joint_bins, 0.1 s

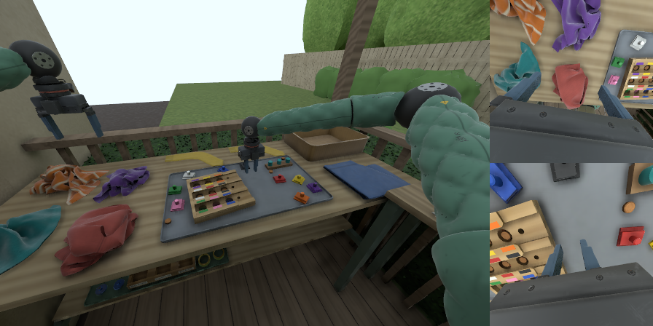R joints 109 38 -114 103 -78 75 -131, 773 -143 878, 0 0 -100, 20 -98 0, 34. L joints 116 63 -98 99 104 -103 36, 739 451 1107, 0 0 -100, 0 -100 0, 110. Torso joints 531. Camera 146 -13 1315, 84 -14 -53, -16 -99 0

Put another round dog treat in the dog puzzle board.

128 132 127 123 129 129 121 79 128 128 128 128 128 128 128 255 128
